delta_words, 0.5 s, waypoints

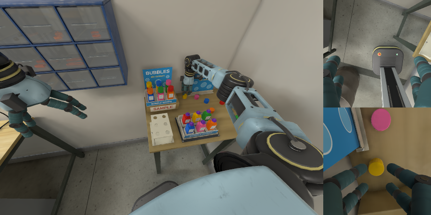R 174 513 596, -1 100 -2, 0 -2 -100, 30, tips 19 -23 131, 19 23 131, -19 23 131, -19 -23 132. L -305 261 179, 0 100 0, 89 0 46, 112, tips 19 66 131, 19 -66 131, -19 -66 131, -19 66 131. Base. Camera 576, 0 76 65, 100 0 0

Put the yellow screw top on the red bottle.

R right 1 away 2 tipaway 1i500500500r500500500 L right 0 tipaway 0 B500500500
